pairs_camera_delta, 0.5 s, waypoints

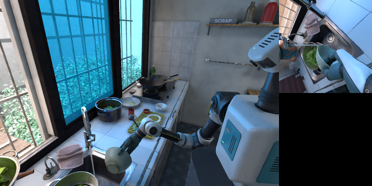R -109 331 817, -54 54 -65, -40 51 76, 0, tips 17 42 123, 23 57 125, 6 53 123, -10 43 56, -22 42 51. Base. Camera 819, 2 -91 -41

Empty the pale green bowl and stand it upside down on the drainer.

position x=+12 y=-22 z=+1 rotation rx=-31.5 ry=+25.8 rz=+11.4 thumb thumb_x=-1 thumb_y=+21 thumb_z=-10 index index_x=-2 index_y=-13 index_z=-5 middle middle_x=+0 middle_y=-5 middle_z=-2 ring ring_x=+0 ring_y=+0 ring_z=+0 little little_x=+1 little_y=-1 little_z=+0 | base forward=+1 left=-1 turn_left=+0.0
